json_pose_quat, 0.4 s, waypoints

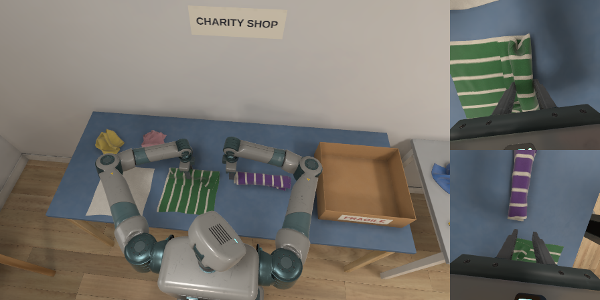R 560 -21 958, 0 0 -100, -100 0 0, 40. L 592 220 859, 0 0 -100, 100 1 0, 47. Base. Camera -100 -79 2245, 53 7 -85, 11 -99 -2
{"right": {"position": [0.560, -0.021, 0.958], "rotation": [0.002, -0.708, 0.706, -0.002], "gripper": 0.040}, "left": {"position": [0.592, 0.220, 0.859], "rotation": [0.001, -0.704, -0.710, 0.000], "gripper": 0.047}, "base": [0.000, 0.000, 0.000]}

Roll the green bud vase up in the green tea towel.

{"left": {"position": [0.595, 0.221, 0.861], "rotation": [-0.040, -0.703, -0.709, -0.043], "gripper": 0.043}}
